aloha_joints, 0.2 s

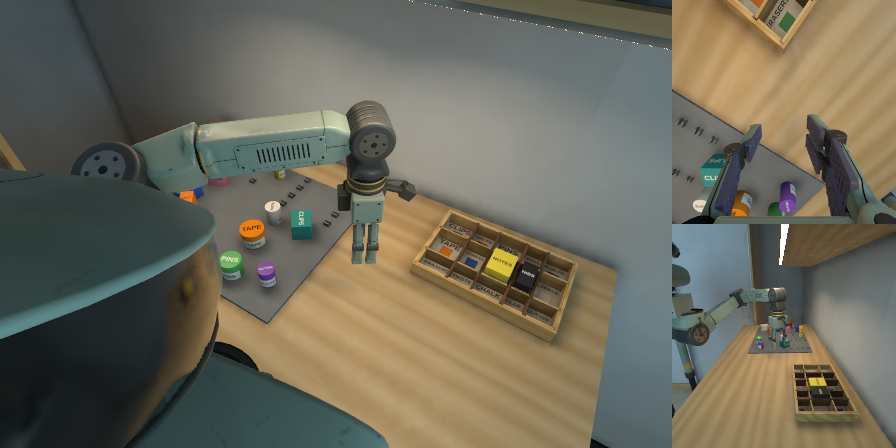R joints -57 110 75 116 66 94 3, 635 -41 109, 1 0 -100, -91 -41 0, 56. Torso joints 567. Base. Camera 143 -173 677, 65 25 -71, 35 -94 0
[-0.990, 1.912, 1.313, 2.020, 1.155, 1.636, 0.061, 0.47, 0.567, 0.000, 0.000, 0.000]

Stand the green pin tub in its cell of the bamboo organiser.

[-1.148, 1.897, 1.282, 2.080, 1.141, 1.646, 0.030, 0.47, 0.567, 0.000, 0.000, 0.000]
